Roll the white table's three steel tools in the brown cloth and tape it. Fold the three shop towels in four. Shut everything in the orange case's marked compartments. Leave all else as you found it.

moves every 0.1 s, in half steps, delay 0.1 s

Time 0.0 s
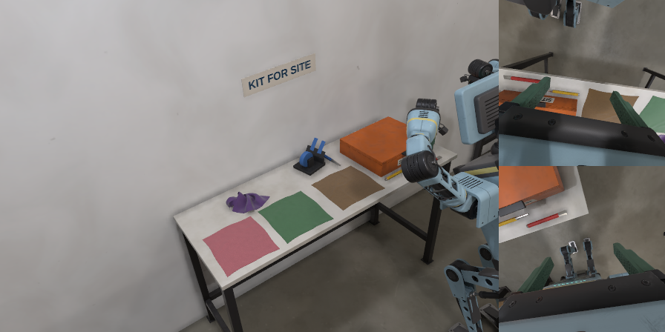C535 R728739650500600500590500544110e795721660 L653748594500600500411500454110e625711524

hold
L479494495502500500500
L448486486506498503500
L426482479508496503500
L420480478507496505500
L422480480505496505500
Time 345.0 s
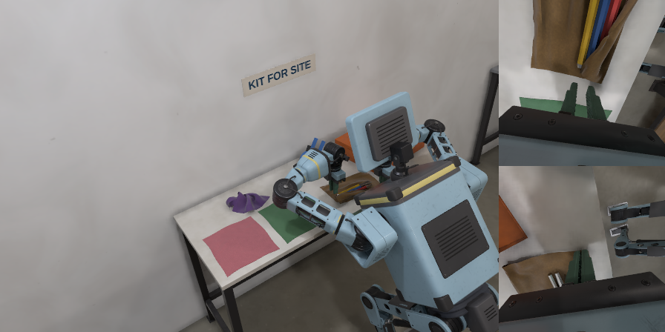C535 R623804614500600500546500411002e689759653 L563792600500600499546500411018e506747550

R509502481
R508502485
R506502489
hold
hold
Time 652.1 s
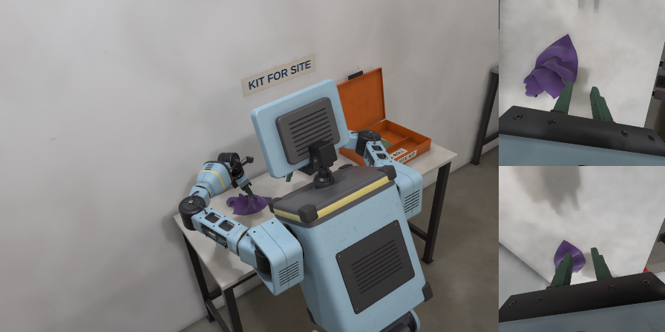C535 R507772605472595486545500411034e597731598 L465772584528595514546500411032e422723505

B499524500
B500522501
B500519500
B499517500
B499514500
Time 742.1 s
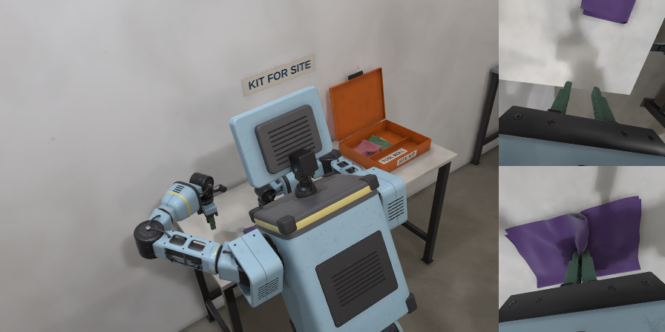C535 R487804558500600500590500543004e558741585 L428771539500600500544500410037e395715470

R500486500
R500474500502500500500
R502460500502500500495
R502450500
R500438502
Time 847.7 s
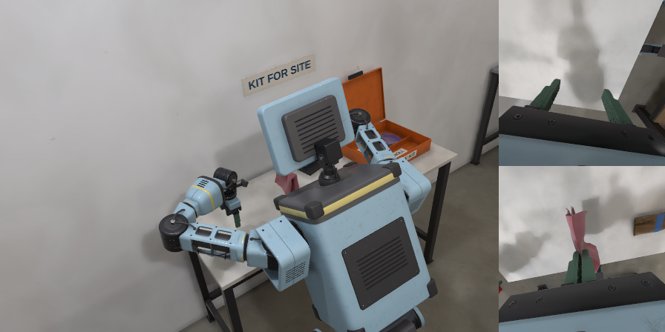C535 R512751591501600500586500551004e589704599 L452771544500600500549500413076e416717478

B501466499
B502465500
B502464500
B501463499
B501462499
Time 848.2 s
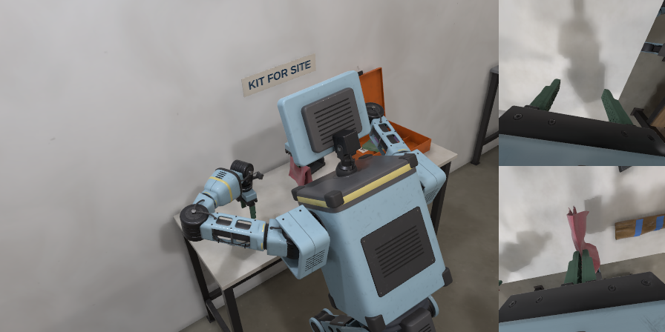C535 R529751602501600500586500550004e604704609 L468771554500600500549500413076e431717488

B501461500
B502460500
B502459500
B502459499
B501459499
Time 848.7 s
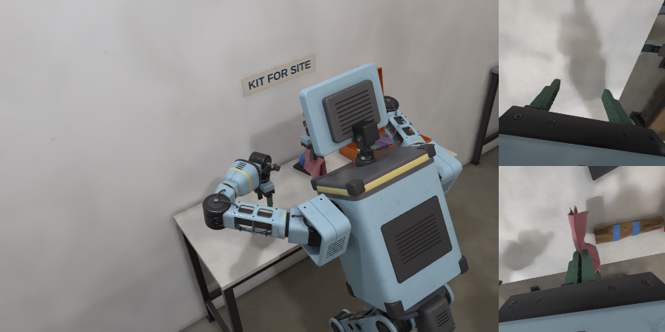C535 R549751614501600500586500550004e627704622 L488771567500600500548500413076e453717502

B501460499
B501459500
B502459500
B502459500
B502460499
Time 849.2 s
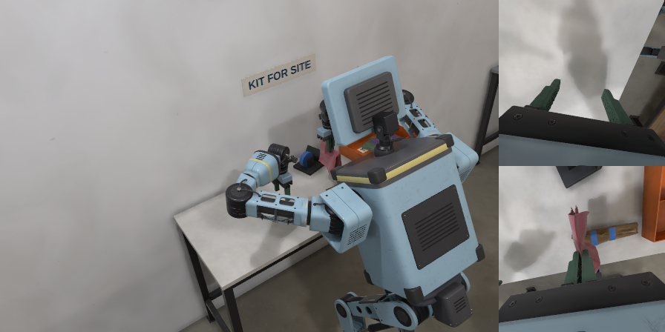C535 R566751624501600500587500550004e642704631 L506771577500600500548500412076e468717511

B501460499
B501461500
B501461500
B502462500
B502463499
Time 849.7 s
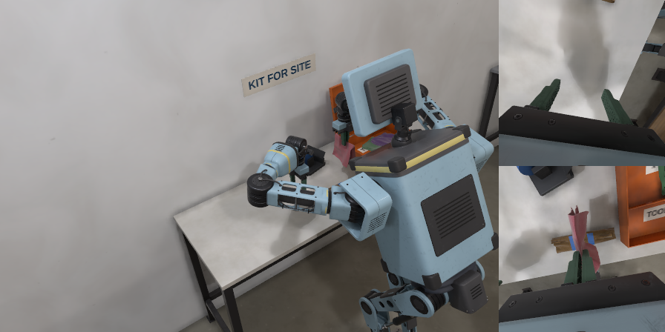C535 R584751635500600500587500550004e660704642 L524771588500600500548500412076e486717522

B501465499
B501466500
B501467500
B501468500
B501469499
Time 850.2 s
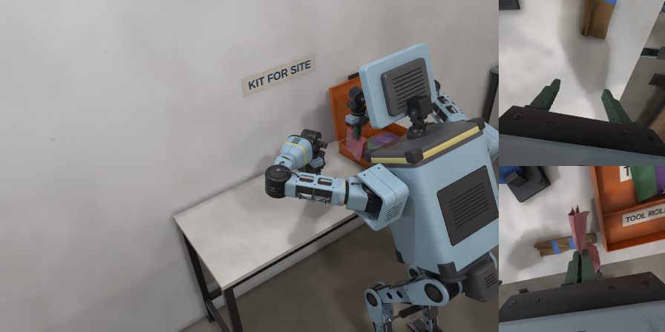C535 R601751645501600500587500550004e677704652 L540771598500600500548500412076e503717532

B502471500
B501473500
B501475500
B501477499
B501478500
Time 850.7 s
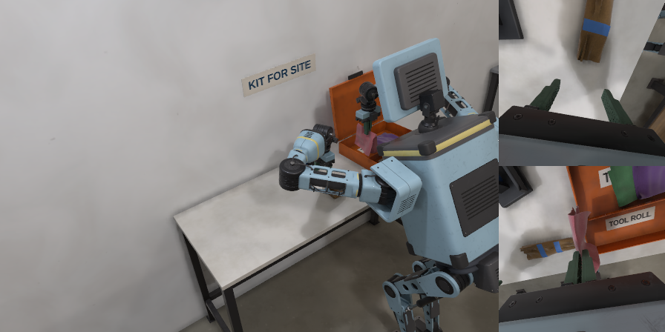C535 R614751654501600499587500550004e690704660 L553771606500600500548500412076e516717540

B501480500
B501482500
B500485499
B500487500
B500489500
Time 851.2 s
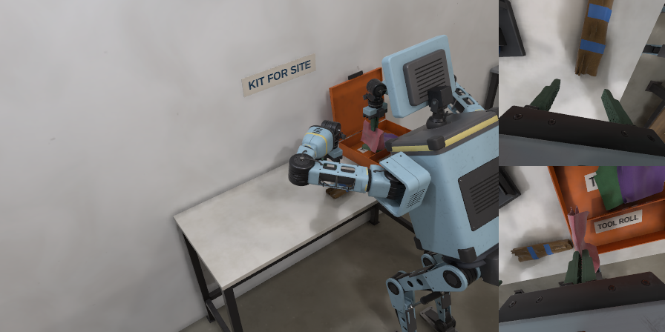C535 R624751659500600499587500550004e700704666 L563771612500600500548500412076e526717547

B500491500
B500493500
B501496500
B501498500
hold
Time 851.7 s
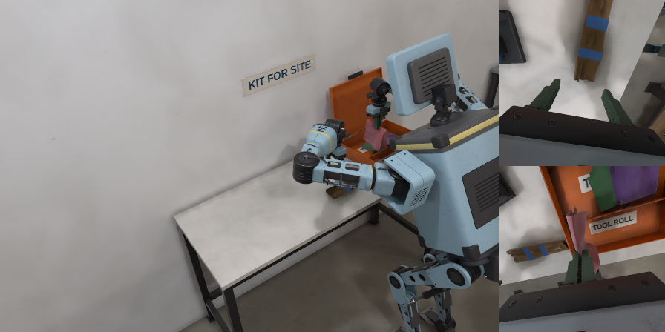C535 R627751661500600500587500550004e703704668 L566771614500600500548500412076e528717548

hold
hold
hold
hold
hold
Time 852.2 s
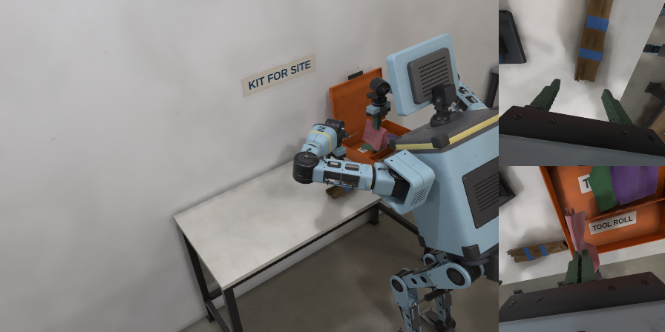C535 R627751661501600500587500550004e703704668 L566771614500600500548500412076e528717548

hold
hold
hold
hold
hold
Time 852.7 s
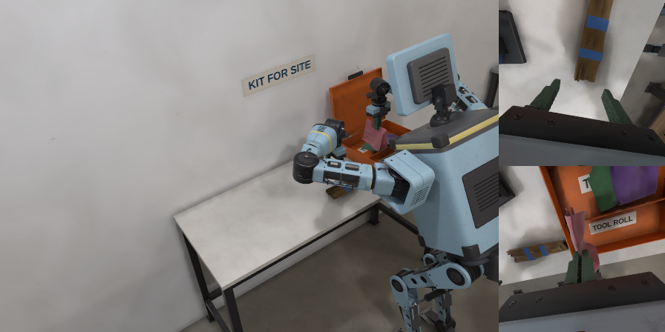C535 R627751661501600500587500550004e703704668 L566771614500600500548500412076e528717549

hold
hold
hold
hold
hold
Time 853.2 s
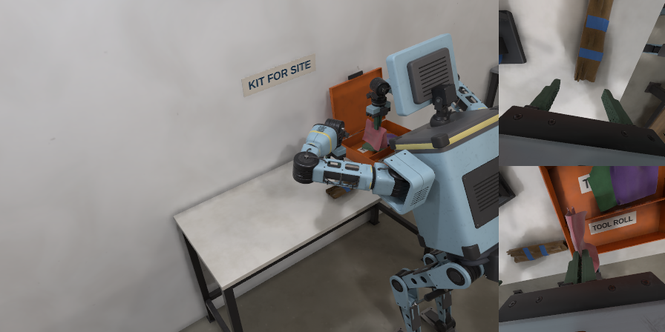C535 R627751661501600500587500550004e703704668 L566771614500600500548500412076e528717549

R507504533500498500500
R514508567500496500500
R520514582500496502500
R522516582502496502500
R524520581502496500500
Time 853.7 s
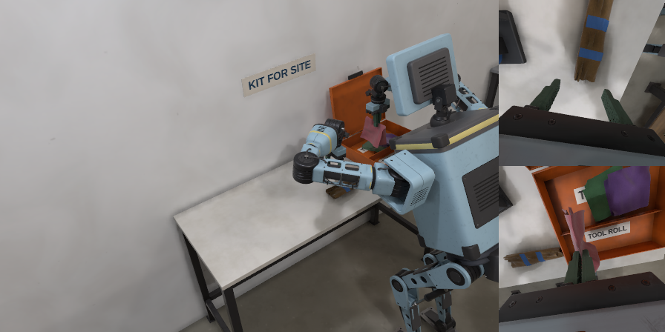C535 R629752673500600499586500552004e705707669 L566771614500600500548500412076e528717549

R526526579
R527530573
R526532567
R523536550
R517538535
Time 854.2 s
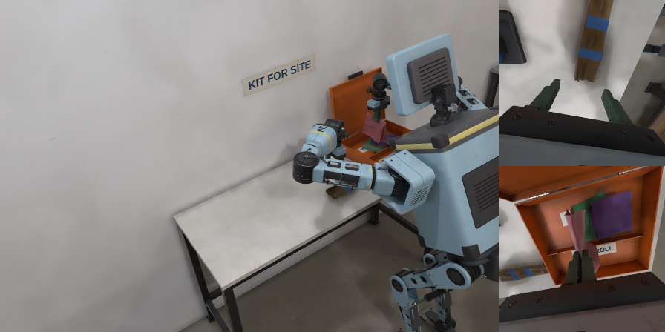C535 R636760694500600500585500553004e710713671 L566771614500600500548500412076e528717549

R511536522
R508534513
R505532507502500498500e504506501
R500530502
R494522497503500496500
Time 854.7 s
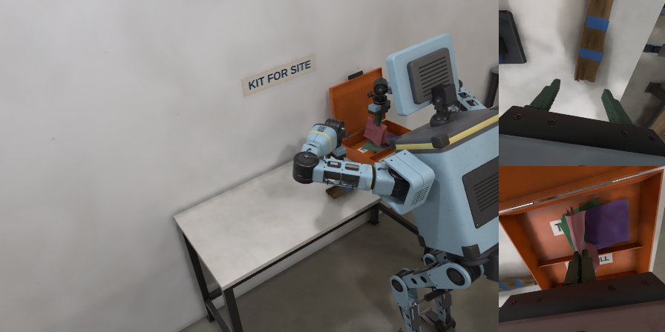C535 R639770699501600501585499553004e710716672 L566771614500600500548500412076e528717548

R489522492503500494500
R481518489505500495500
R476516484505500493500
R470516481505500491500
R467518479506500489500
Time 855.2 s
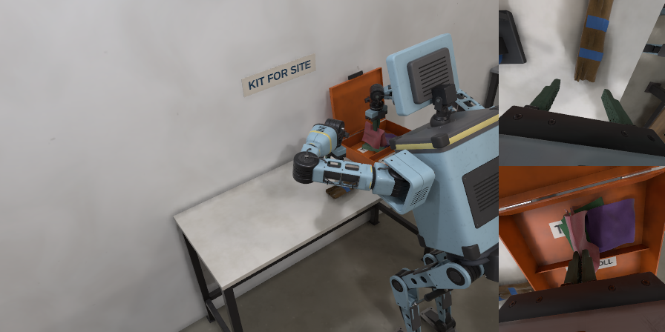C535 R635774697505600504585493553004e706718671 L566771614500600500548500412076e528717549

R465518478506500489500
R467520479507500491500
R469522481507500491500
R470524481505500491500
R469526481505500491500
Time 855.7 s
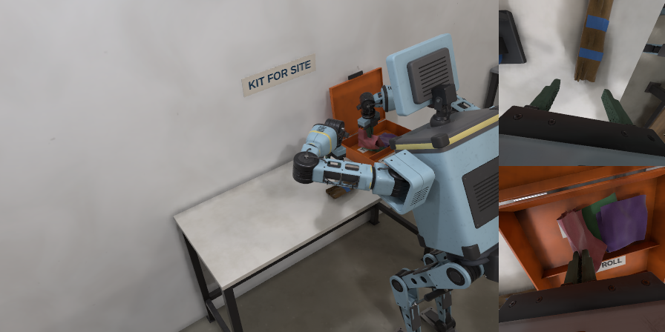C535 R626780691516598510583481552004e691720668 L566771614500600500548500412076e528717549

R469530481505500491500
R472530484505500493500
R476530484505500493500
R478530486505500495500
R480530487503500494500
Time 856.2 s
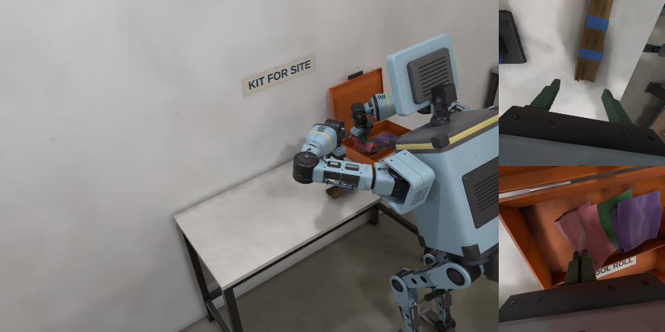C535 R619787686523596514582473551004e681723664 L566771614500600500548500412076e528717549

R481530489503500496500
R481528489503500496500
R485524492503500496500
R489522492
R491518495
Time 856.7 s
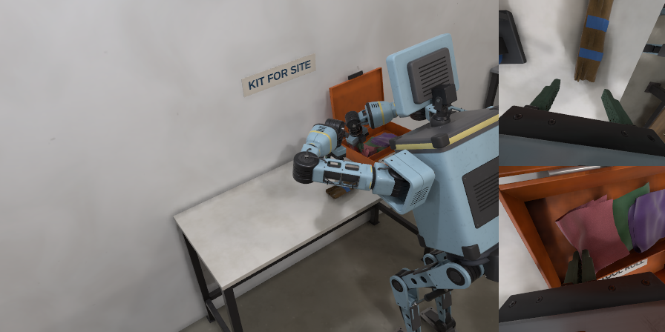C535 R614796683527595517580468550004e673728659 L566771614500600500548500412076e528717549

R492516497
R494510497
R496506497
hold
R500500500500500498500
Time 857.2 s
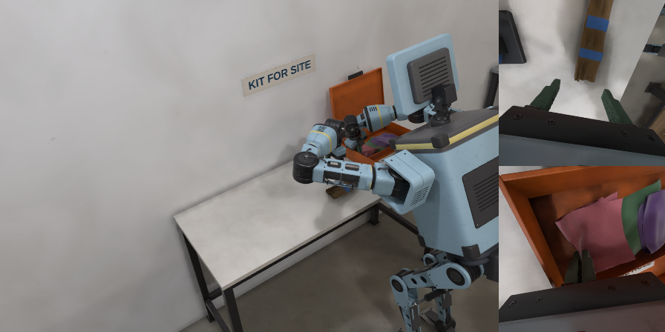C535 R612799682527595517580468550004e671730658 L566771614500600500548500412076e528717549

hold
hold
hold
R500500500500500500505
hold
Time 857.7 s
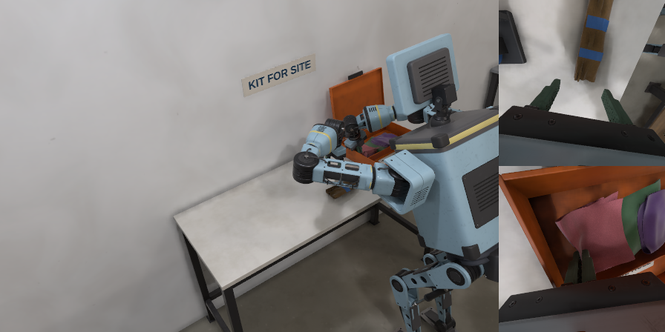C535 R612799682528595517580467550005e671730657 L566771614500600500548500412076e528717549

R500500500500500500509
R500498500
R500498500500500500506
hold
R498496500
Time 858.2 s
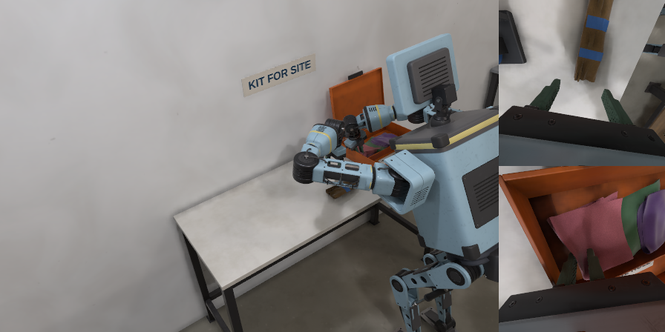C535 R612798682528595517580467550020e671730657 L566771614500600500548500412076e528717549

R496480499
R492462497500500500504
R493454495
R494452497500500502508
R507444507494500511500
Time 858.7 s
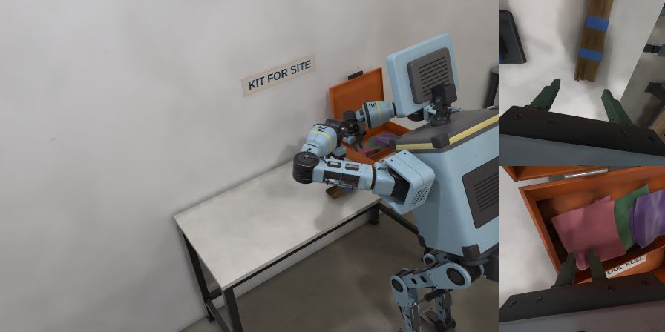C535 R611789681527595517580468550032e670725657 L566771614500600500548500412076e528717549

R522434517487500520508
R531428523484500526500
R533432523484500526510
R540454518487500520500
R550476516490500515510
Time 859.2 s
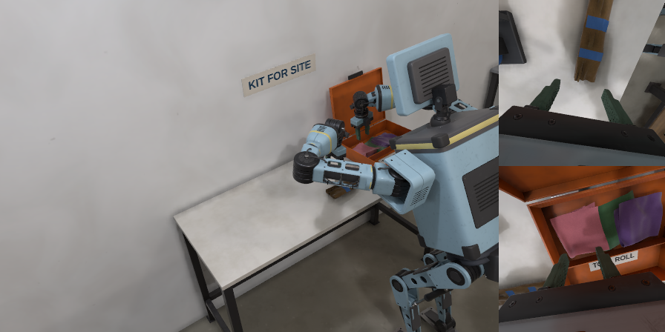C535 R618772686507600505584491553050e690717667 L566771614500600500548500412076e528717548

R556488517492500511500
R554490514492500511500
R535494507
Re514494502
hold
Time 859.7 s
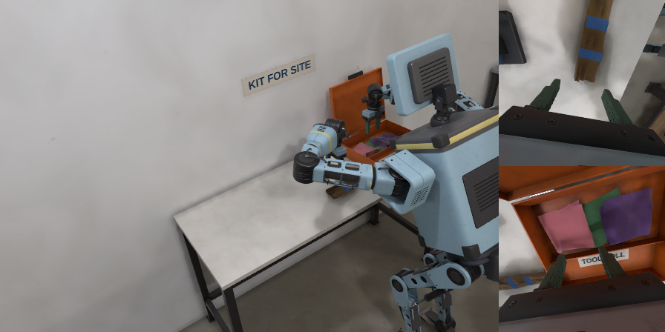C535 R629770689500600500585500553060e704718671 L566771614500600500548500412076e528717548

hold
R497526493
R494550487
R493560481
R491556480500500500503
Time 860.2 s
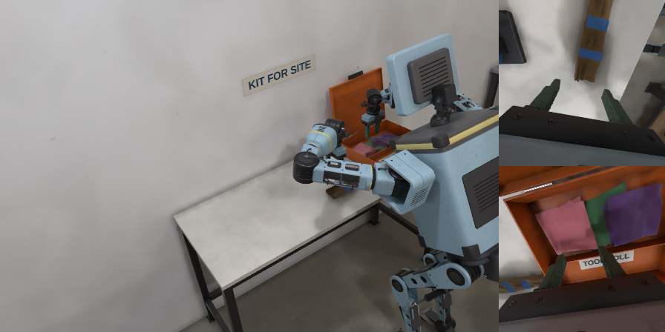C535 R628777687500600500585500553060e703720671 L566771614500600500548500412076e528717548

R491558480
R493556483
R496546487
R499538492
R501532494
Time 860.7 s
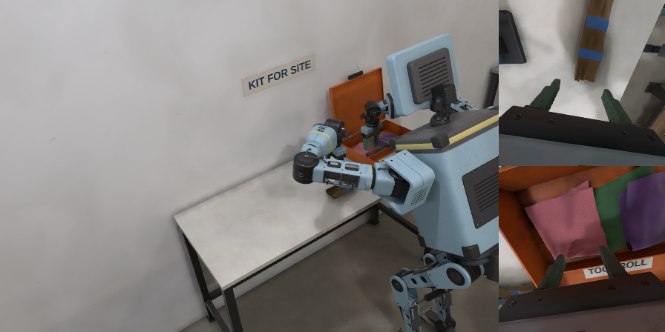C535 R626791683500600500585500553063e702727671 L566771614500600500548500412076e528717549

R503532494
R503532494
R501530494
R501518496500500500497
R500508498
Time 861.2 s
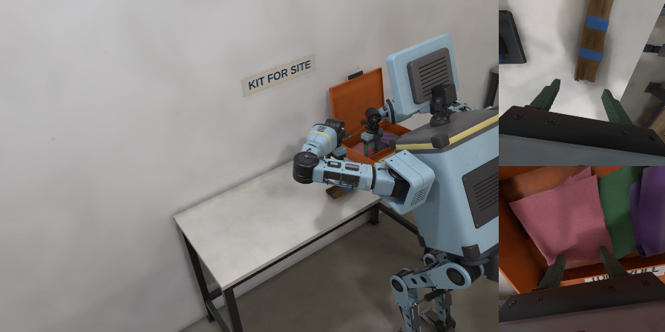C535 R627800681500600500585500553060e702732671 L566771614500600500548500412076e528717549

R500500500
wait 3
R500502500500500500503
R500508500
R500512500
R500512500500500500497
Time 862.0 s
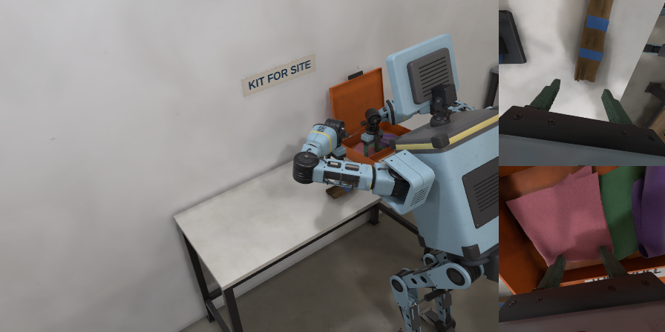C535 R627800681500600500585500553063e702732671 L566771614500600500548500412076e528717549

R500510500
hold
R500504500
hold
R500504500500500502500
R500506500500500502503
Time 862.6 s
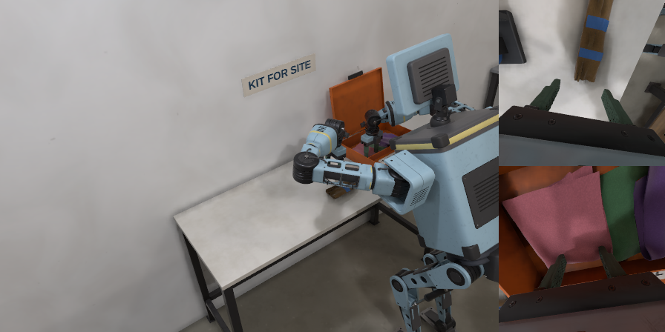C535 R627802681501600500585499553060e701733671 L566771614500600500548500412076e528717549

hold
hold
R500504500500500500497
hold
hold
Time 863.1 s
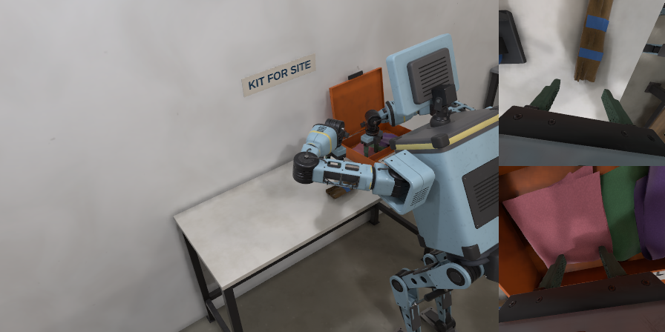C535 R627802681500600501585499553060e701733671 L566771614500600500548500412076e528717549

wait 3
R500480500498500502503
R500456498
R500442500498500502497
R500442498498500500506
R499436496
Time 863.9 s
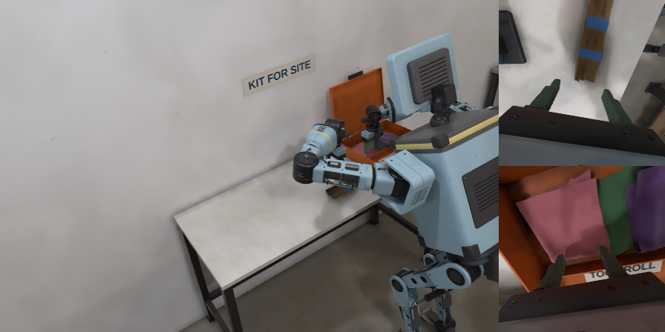C535 R627794681499600500585501553060e702729671 L566771614500600500548500412076e528717549

R495432491498500500508
R494432489
R494436487500500500500
R497460491
R498486498
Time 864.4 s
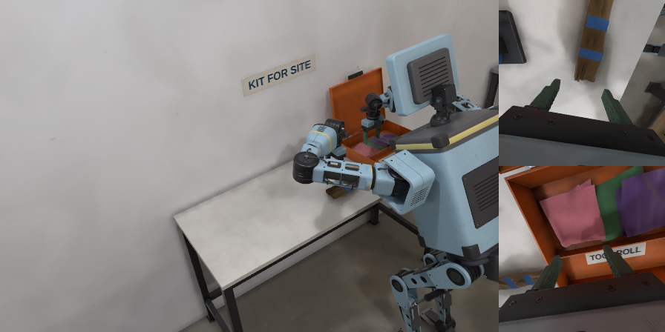C535 R625775679499600499585501553076e702720671 L566771614500600500548500412076e528717549

hold
hold
R496500489500514500500 L498504498
R491498476500528500500 L496508497
R488498472500534500500 L496510497
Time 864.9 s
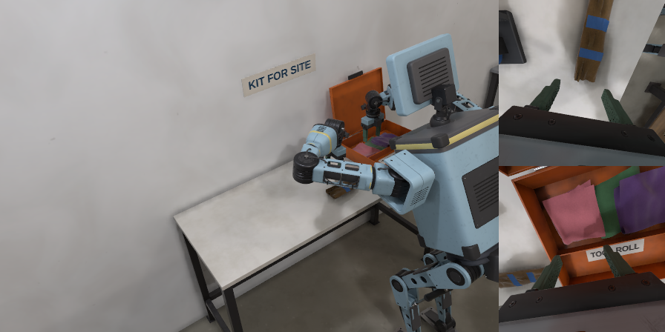C535 R625775677499600499588501547076e702720671 L566771614500600500548500412076e528717548

R486498474500534500497 L496510497
R486500474500534500500e488488496 L494510497
R486498474500534500500e486490496 L494510497
R488498474500534500500e490492497 L496510497
R488500474498534500500e490494497 L496510497
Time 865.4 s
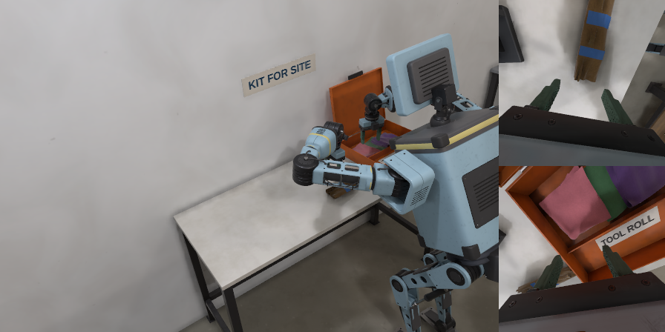C535 R621774670499600500599501517073e698718670 L565774613500600500548500412076e528718547

R488498474500534500500e488496496 L496510497
R488498474500534500500 L496508497
R488500474500534500500 L496510497
R488500474500532498500 L496510497500500500503
R486498474500532500500 L494508497
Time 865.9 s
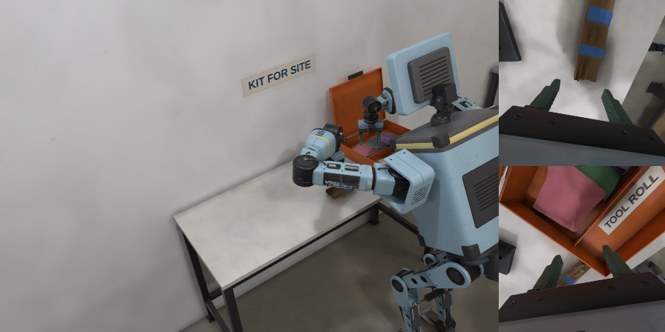C535 R618774663499600500599501485073e695717669 L564777613500600500548500412076e528719546

R488500472500534500497 L494510497
R490506472500534500500 L496510497
R490510470500532500500 L496510497
R492512471498532500500 L496510497
R492512471498532500500 L496510497502498500500
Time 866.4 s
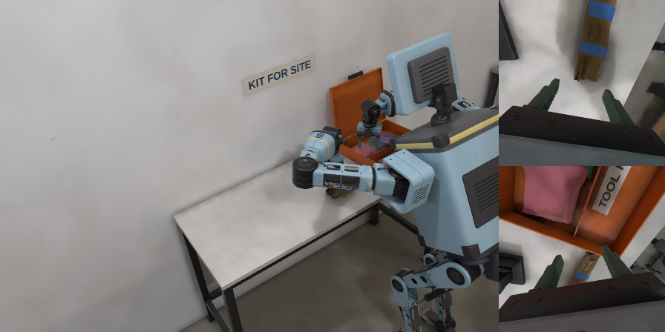C535 R615775655499600500589501455070e691717668 L563779612500600500548500412079e527720545

R493512469500532500500 L496508497
R493514469500532500497 L497508495500500500500
R492514471500532500497 L496508497
R492514471500532500500 L496508497
R492512471500532500500e483494493 L496508497
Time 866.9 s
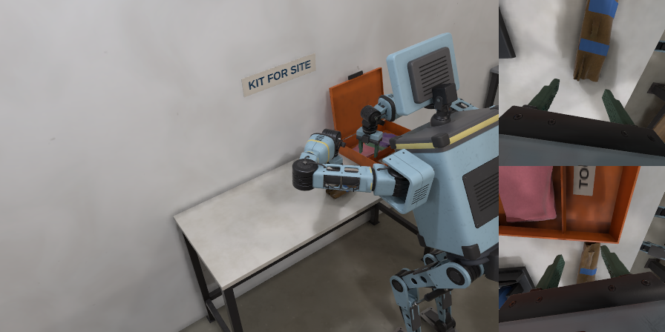C535 R613778648499600500574501433067e688718667 L562781611500600500548500412079e527721544

R492512471500532500500 L496508497
R492510472500528500500
R493510477500524500500 L498502500
R496510483500518500500
R498506490500510500500 L500504500
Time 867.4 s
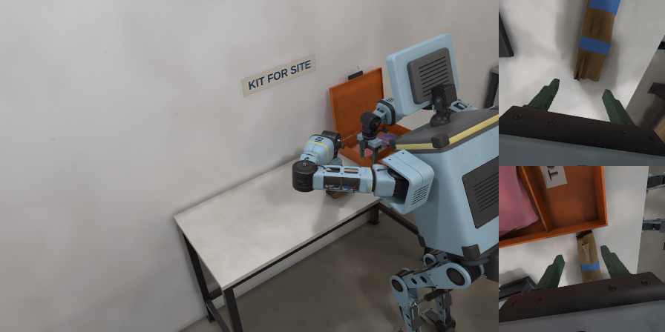C535 R611781640499600500553501415067e684718665 L561783611500600500548500412079e527722543

R499502496500504500500 L500502500
hold
hold
R502522498 L503520494500498500504
R504544499500498500500 L504540488500496500506
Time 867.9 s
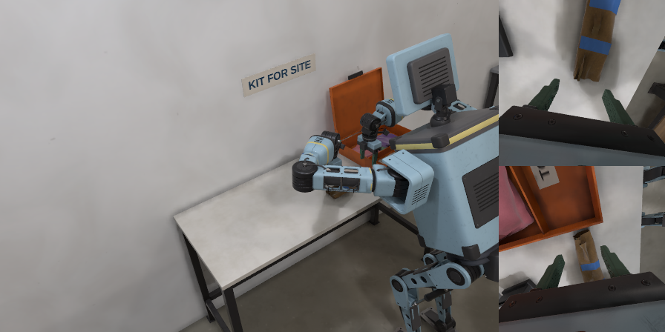C535 R611784639499600501549501413067e684719665 L561785610500600500549500413082e527723543

R505556497500496500500 L504550484500496500500
R502552498500496500500 L504548486500496500500
R500542498500496500500 L503540490
R500530500 L500530498
R500526500 L500524500e500502502
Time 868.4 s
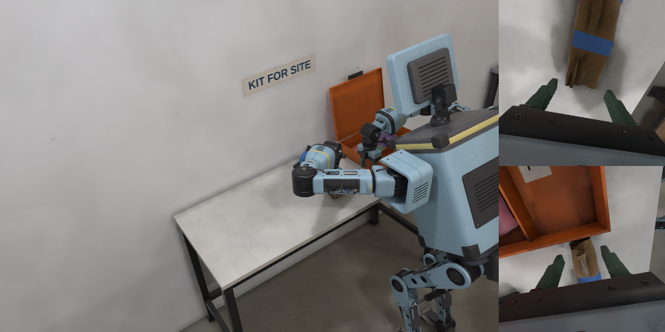C535 R612796638499600501551501414067e683726665 L562796607500600500551500414085e526728542

R500524500 L500524500
R500524500 L500524500
R500524500 L500524500
R500522500 L500522500
R500518500 L500518502
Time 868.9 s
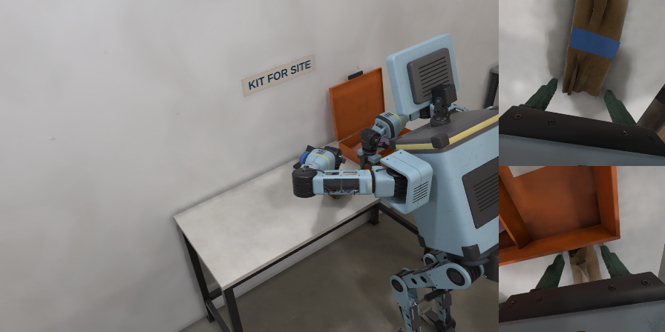C535 R612802638499600501551501414067e682729665 L562802607500600500551500414085e526730542

R500510500 L500510500
R500504500 L500504500
hold
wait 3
R500502500 L500502500
R500504500 L500504500
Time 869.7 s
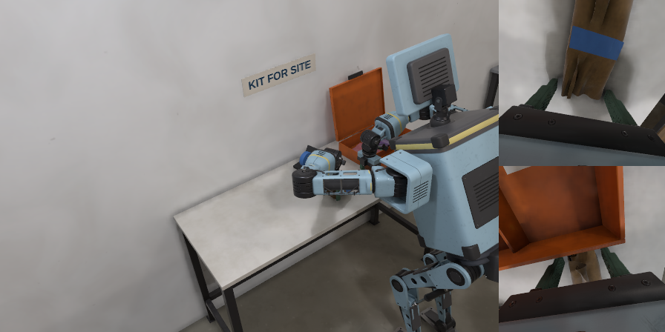C535 R612804638499600501551501414067e682730664 L562804608500600500551500414085e527731543

L500504500
R500504500 L500504500
R500504500500500500494 L500504500500500500494
L500504500
hold
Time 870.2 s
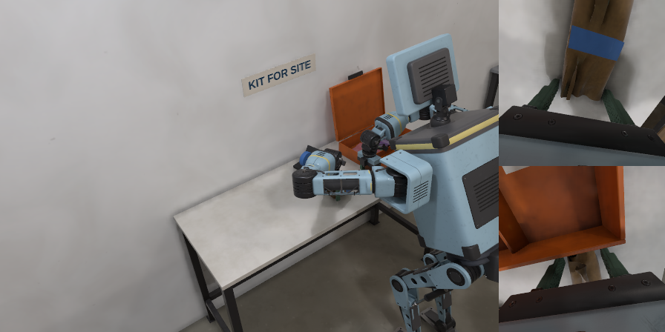C535 R612804638499600500551501414061e682731664 L562805607500600500551500414079e527731543

R500502502
R500502502500500500496 L500504500502500500494
hold
R500504500500500500495 L498504502500500500493
hold
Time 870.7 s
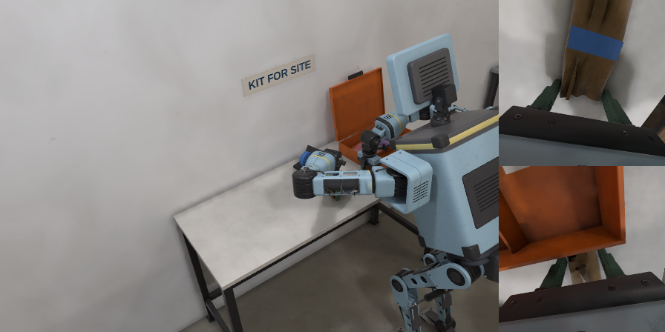C535 R612804638499600500551501414052e682731664 L562805607501600500551500414067e527731543

R500502500500500500495 L498502502502500502490
hold
R500504500 L500504502500500500503
hold
R500502502500500500495 L500502500500500500490
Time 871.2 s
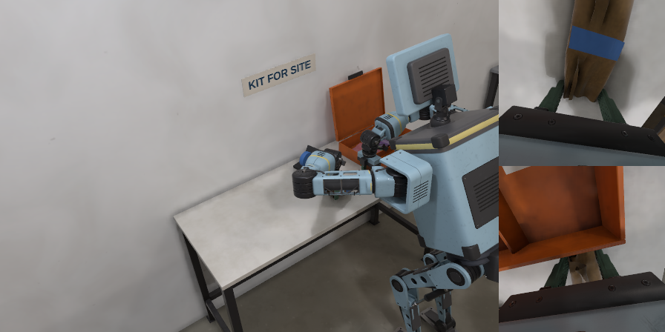C535 R612804638499600500551501414047e682731664 L562805608500600500551500414060e527731543

L500502500500500500490
hold
R500504500 L500504500502500502503
R500502500500500500496 L500504500502500502496
L500504498
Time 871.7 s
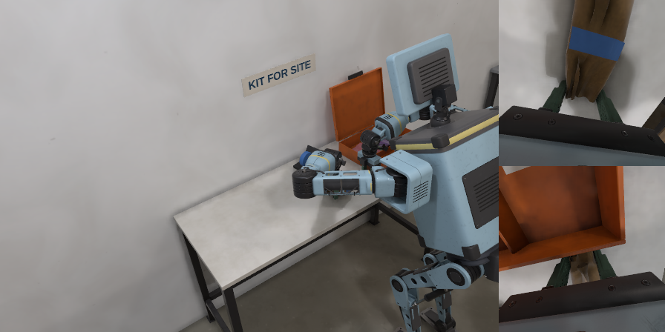C535 R612804638499600500551501414038e682731664 L562805607500600500551500414048e527731543

hold
L497502504
R500504502500500500495 L497502504500498500491
hold
hold
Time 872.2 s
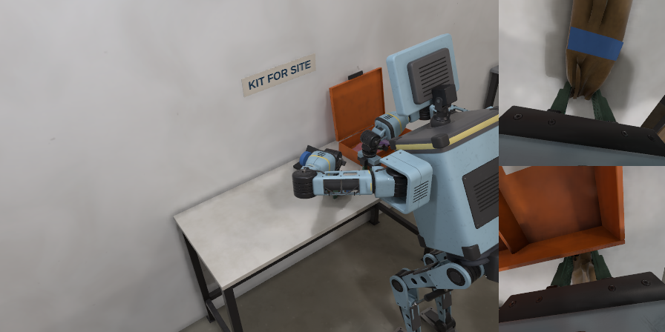C535 R612804638499600500551501414033e682731664 L562805607500600499551499414038e527731543

R500502502
R500502502500500500495 L498502502502500500494
L498504502
hold
R500504500
R500504500500500500496 L500502502500500502493
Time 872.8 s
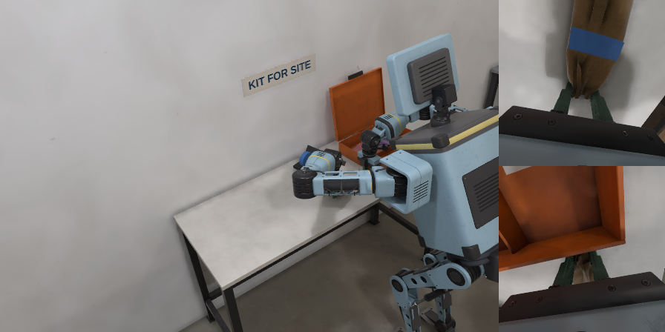C535 R612804638499600500551501414028e682731664 L562805607500600500551500414032e527731543

hold
hold
L498504502
R498502502500500500494 L498502502502500500493
hold
